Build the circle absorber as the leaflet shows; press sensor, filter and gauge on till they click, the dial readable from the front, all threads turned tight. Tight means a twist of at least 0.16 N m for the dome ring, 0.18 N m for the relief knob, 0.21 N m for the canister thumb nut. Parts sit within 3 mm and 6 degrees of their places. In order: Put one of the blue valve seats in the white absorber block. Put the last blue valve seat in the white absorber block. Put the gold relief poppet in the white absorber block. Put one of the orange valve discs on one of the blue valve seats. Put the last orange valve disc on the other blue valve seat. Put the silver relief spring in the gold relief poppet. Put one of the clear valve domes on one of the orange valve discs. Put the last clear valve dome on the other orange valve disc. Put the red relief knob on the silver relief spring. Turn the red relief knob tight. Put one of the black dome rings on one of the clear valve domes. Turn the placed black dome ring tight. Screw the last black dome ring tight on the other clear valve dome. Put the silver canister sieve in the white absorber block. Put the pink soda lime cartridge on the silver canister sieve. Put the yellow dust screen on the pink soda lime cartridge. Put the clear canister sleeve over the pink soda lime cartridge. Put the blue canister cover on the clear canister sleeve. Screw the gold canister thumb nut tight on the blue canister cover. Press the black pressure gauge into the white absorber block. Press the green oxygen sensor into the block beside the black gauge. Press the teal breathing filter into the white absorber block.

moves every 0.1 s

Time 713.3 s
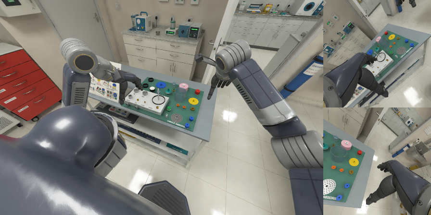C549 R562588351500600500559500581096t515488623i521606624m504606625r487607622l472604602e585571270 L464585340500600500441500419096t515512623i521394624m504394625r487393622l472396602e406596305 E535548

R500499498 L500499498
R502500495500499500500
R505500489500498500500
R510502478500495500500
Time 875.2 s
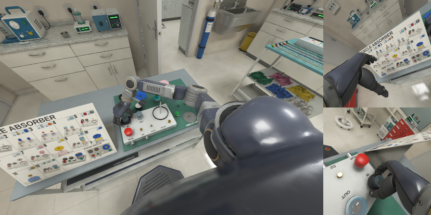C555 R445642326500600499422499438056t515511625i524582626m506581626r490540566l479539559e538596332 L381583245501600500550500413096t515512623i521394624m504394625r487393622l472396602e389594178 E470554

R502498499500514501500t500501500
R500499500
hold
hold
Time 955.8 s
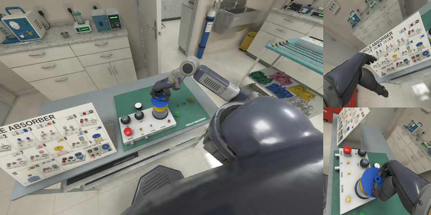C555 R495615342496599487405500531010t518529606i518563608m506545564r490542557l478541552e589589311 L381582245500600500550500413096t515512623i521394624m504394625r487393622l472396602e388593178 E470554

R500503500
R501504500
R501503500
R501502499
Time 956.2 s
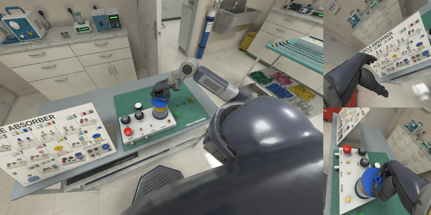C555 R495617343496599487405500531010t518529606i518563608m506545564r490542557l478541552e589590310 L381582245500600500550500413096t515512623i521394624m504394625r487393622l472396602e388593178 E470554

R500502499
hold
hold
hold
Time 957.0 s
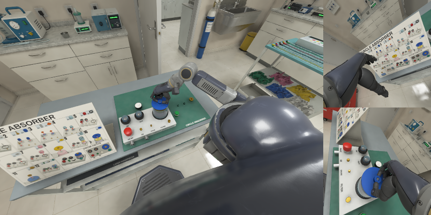C555 R495623343496599487405500531010t518529606i518563608m506545564r490542557l478541552e589592309 L381582245500600500550500413096t515512623i521394624m504394625r487393622l472396602e388593178 E470554

R501513499
R501507499
R501503499
hold
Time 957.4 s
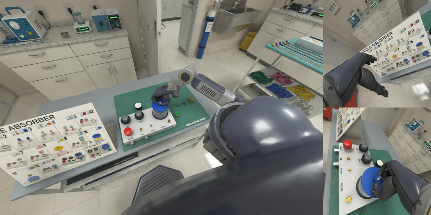C555 R496626343496599487405500531010t518529606i518563608m506545564r490542557l478541552e589595307 L381582245500600500550500413096t515512623i521394624m504394625r487393622l472396602e388593178 E470554

hold
Rt499501499i501496498r500501500
R500501499t500501500i500498499r500501500
Rt500499500i500501500r500499500
R501500499t500498500i500502500r500499500
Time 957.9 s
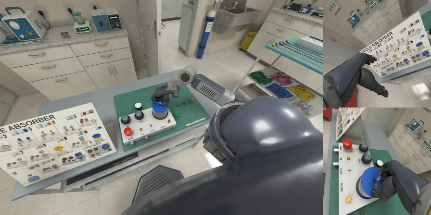C555 R495626343496599487405500531010t518529607i518564608m506545564r490542558l478541552e589595307 L381582245500600500550500413096t515512623i521394624m504394625r487393622l472396602e388593178 E470554

R501495500t500496500i500504500
R501489500t499495500i499504500e501491505
R500479499t499496500i499506500m500499505r500500502l500498502e502486508
R500472499i499504500m500500506r500498503l501498503e502485509
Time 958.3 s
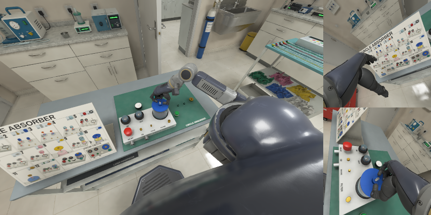C555 R496621343496599487405500531018t517524607i517569608m506544565r490541558l478541553e589592309 L381582245500600500550500413096t515512623i521394624m504394625r487393622l472396602e388594178 E470554

R501476499m500500506r500499506l500499502
R501484499m500500505l500500502
R500492499m500499504l500500502
Rr500500502
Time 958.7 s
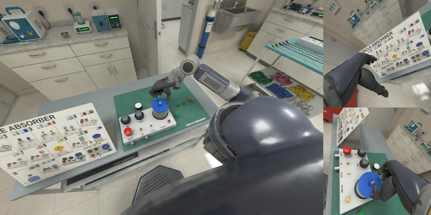C555 R496614343496599487405500531020t517523607i517571608m506544572r490540564l478540556e589588311 L381582245500600500550500413096t515512623i521394624m504394625r487393622l472396602e388594178 E470554

Rr500500502l500500502
Rm500500501
hold
Rt501498504i500503506m500500505l501500501
Rt501489513i501514514m499505522
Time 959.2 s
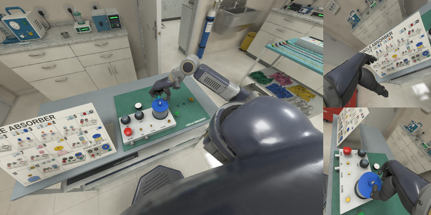C555 R495614342496599487405500531022t517521609i516574613m506543578r490540566l479539558e589588311 L381582245500600500550500413096t515512623i521394624m504394625r487393622l472396602e388594178 E470554

Rt500477517i503526516m498525542
Rt499470511i504525509m500549542l500500501
Ri506517501m501551526
Rt498489499i505508499m502536507
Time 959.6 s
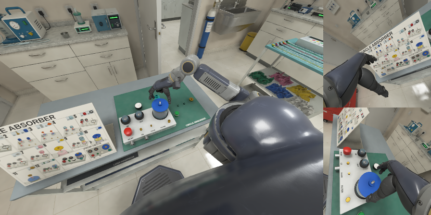C555 R495614342496599487405500531093t517491624i522603625m506594626r490540566l479539559e589588311 L381582245500600500550500413096t515512623i521394624m504394625r487393622l472396602e388594178 E470554

Rt498495499m501519500
hold
Rm500504500
hold
R502499500t500505501i500492501m500494500
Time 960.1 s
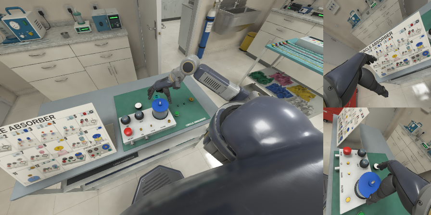C555 R496614342496599487405500531096t515488623i524605624m506606625r490540566l478539559e589588311 L381582245500600500550500413096t515512623i521394624m504394625r487393622l472396602e388594178 E470554

R505500502t500512501i500485501m500487500
R509501505500499500500t500513501i500486500m500487500
R517502509501497500500t500513500i500489500m500487500
R524503513502496500500t500512500i500488500m500488500
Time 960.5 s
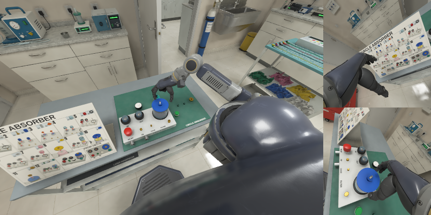C555 R500615345496599487404500529073t515502624i524589625m506591625r490540566l478539559e591589309 L381582245500600500550500413096t515512623i521394624m504394625r487393622l472396602e388594178 E470554

R532505518502495500500t500513500i500487500m500488500e509500488
R538508522502494499500t500502500i500499500m500496500e509499489
R541511523503494499500t500506500i500499500m500498500r500501499l500500499e507501490
R541512523503494499500t500503500i500497500m500496500r500501500l501500500e505503491
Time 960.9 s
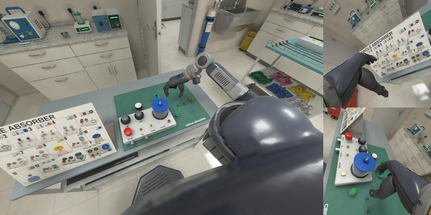C555 R517619356498600491402500520054t515513624i524581625m506582625r490540565l478539559e594589304 L381582245500600500550500413096t515512623i521394624m504394625r487393622l472396602e388594178 E470554

R540515523503493499500t500504500e503502494
R539518522503493500500t500504500m500496500r500500501e501502496
R538521521503494500500t500504500m500499500r500499500e500503498
R537523521503494499500t500502500m500499500e498503500
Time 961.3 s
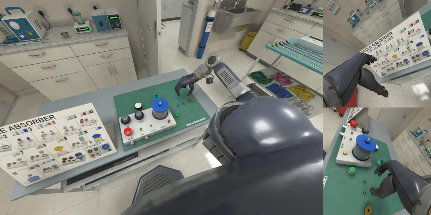C555 R533626364498600494401499511045t515517624i524576625m506577625r490540566l479539559e595591302 L381582245500600500550500413096t515512623i521394624m504394625r487393622l472396602e388594178 E470554

R535526520503494499500t500503500i500498500m500498500r500500499e497502503
R533527519503495499500t501500500i500499500m500499500r500501500
R530527517503495500500t500499500i500501500
R525525514502496500500t500499500i500501500r500500501
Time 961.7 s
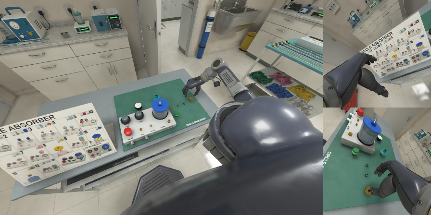C555 R547638373499600498400499503043t515518624i524576625m506576625r490541566l479539559e593592303 L381582245500600500550500413096t515512623i521394624m504394625r487393622l472396602e388594178 E470554

R518523510502497499500
R511521506
R505516502
R501510499
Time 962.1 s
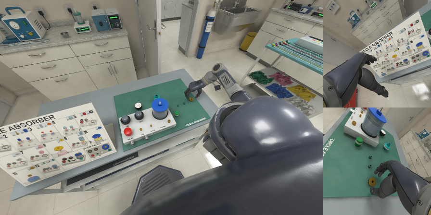C555 R553648376500600500400500500044t515517624i524576625m506576625r490540566l479539559e590594305 L381582245500600500550500413096t515512623i521394624m504394625r487393622l472396602e388594178 E470554

R500504499
hold
hold
R500503499t500501500
R500507500500499500500t500505500i500497500m500498500r500500499e499499501
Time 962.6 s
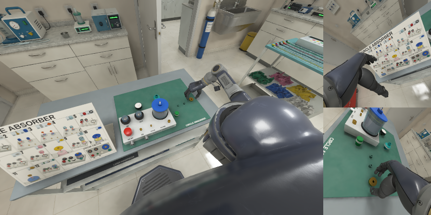C555 R553649376500600500400500501044t515517624i524576625m506576625r490540566l479539559e590595305 L381582245500600500550500413096t515512623i521394624m504394625r487393622l472396602e388594178 E470554

R500509500t500502500i500498500r500500499
R500507500t500504500i500498500m500498500
R500506499i500497500m500497500r500500501
R500503498t500504500i500495500m500496500
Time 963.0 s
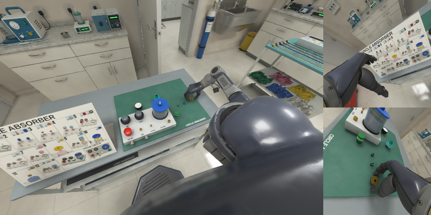C555 R553653377500600500400500500037t515522624i524573625m506573625r490540566l479539559e589596306 L381582245500600500550500413096t515512623i521394624m504394625r487393622l472396602e388594178 E470554

R500501498t500504500i500495500m500496500
Rt500504500i500495500m500496500
Rt500504500i500495500m500496500
Rt500499500i500497500m500496500
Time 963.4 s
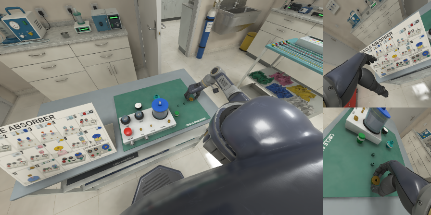C555 R553653376500600500400500500028t515525625i524568626m506568625r490540567l479539559e589596306 L381582245500600500550500413096t515512623i521394624m504394625r487393622l472396602e388594178 E470554

Ri500500499m500495500
Rt500503499i500498499m501500500r500500499
Rt500510498i499496499m500500499r500500498l500500499
Rt501512498i499495500m500499499r500500497l500500497
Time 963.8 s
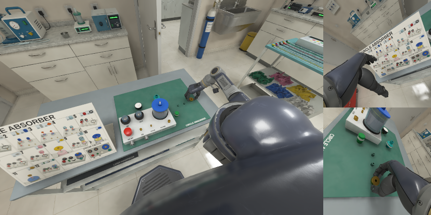C555 R553653376500600500400500500027t515525624i524567625m506567625r490540566l479539559e589596306 L381582245500600500550500413096t515512623i521394624m504394625r487393622l472396602e388594178 E470554

R500498500t501508498r500500497
R500496500t501508499i499494499m500496499r500500497l500500497
R500491499r500500497
R499484498t501508498r500500497l500501498
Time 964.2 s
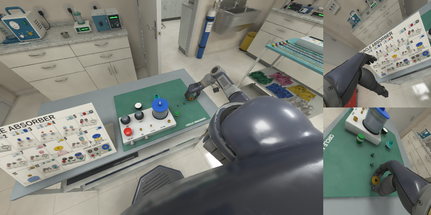C555 R553652377500600500400500500026t515526625i524567626m506567625r490540562l479540555e589595306 L381582245500600500550500413096t515512623i521394624m504394625r487393622l472396602e388594178 E470554

R495474495501497500500t501509498m500497499r500500497l501501498
R488465491501493500500r500500497l500501498e506488502
R475464484500486500500t501510498i499494498l500501498e503486506
R463467477500480500500t501511498i499493498m500496499r499501498l500500498e498489511
